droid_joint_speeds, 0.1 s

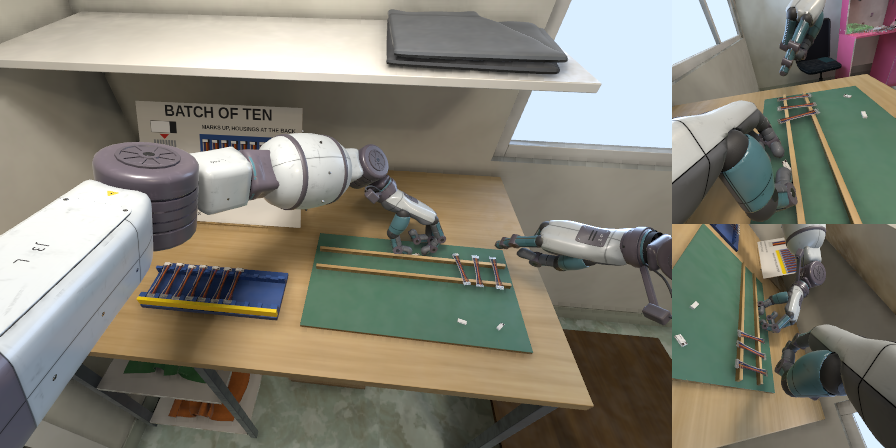R joints 57 87 -56 116 79 -19 -32, 628 -429 93, 41 -10 -91, 57 80 17, 0, tips 44 96 117, 40 136 150, 8 49 80. L joints 101 8 -104 58 136 -54 -50, 707 -197 7, -39 -7 -92, -7 100 -5, 8, tips 26 -38 132, 26 -79 135, 9 -54 93. Torso joints 469. Base. Head 0 46. Camera 202 1 631, 70 0 -72, 0 -100 0

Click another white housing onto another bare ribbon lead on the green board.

[0.00, 0.01, 0.00, 0.02, -0.03, 0.00, 0.03, 1.00, 0.000, 0.000, 0.000, 0.000, 0.000, 0.000, 0.000, 0.000, 0.000, 0.01, 0.02, 0.00, 0.03, 0.00, 0.01, 0.01, 0.93, -0.012, 0.000, -0.001, 0.000, 0.000, 0.000, 0.000, 0.000, 0.000, -0.001, 0.000, 0.000, 0.00, 0.00, 0.00]
